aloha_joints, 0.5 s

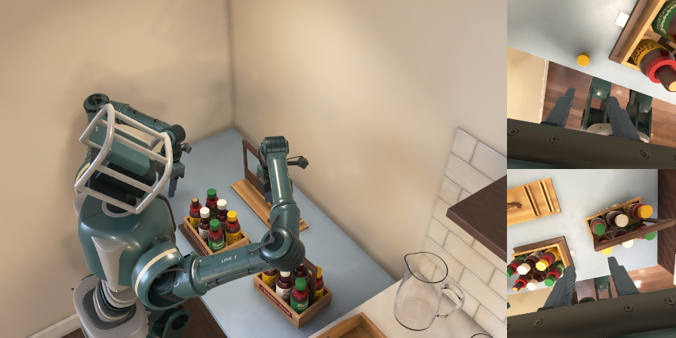R joints 125 37 -98 99 -61 99 -118, 418 -150 327, 0 0 -100, -1 -100 0, 50. L joints 120 71 -113 137 116 -91 72, 247 246 168, -28 -5 -96, 14 -99 1, 50. Torso joints 355. Base. Camera -226 -1058 1440, 40 63 -66, 84 -55 -2
[2.087, 1.238, -1.975, 2.395, 2.023, -1.596, 1.251, 0.45, 2.177, 0.650, -1.702, 1.719, -1.059, 1.736, -2.057, 0.45, 0.355, 0.000, 0.000, 0.000]

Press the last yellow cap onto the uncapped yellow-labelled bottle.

[1.839, 1.295, -2.131, 2.340, 1.782, -1.472, 1.109, 0.48, 2.177, 0.650, -1.703, 1.720, -1.060, 1.736, -2.056, 0.45, 0.355, 0.000, 0.000, 0.000]
